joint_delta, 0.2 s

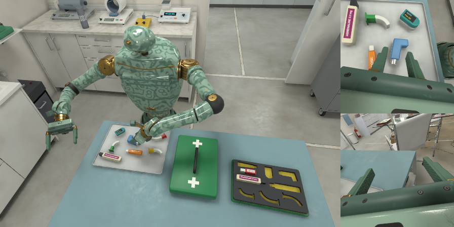R joints 28 59 -9 117 -131 37 -3, 616 -312 162, 88 41 -23, 42 -91 0, 110. L joints 108 32 -106 104 -70 51 -66, 463 -11 66, -20 -65 -73, -96 29 0, 41. Torso joints 203. Base. Camera 1087 321 931, -68 -14 -72, -16 99 -4

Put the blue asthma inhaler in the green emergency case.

R500500500501499500500500 L477476490492484467521500 B500500500
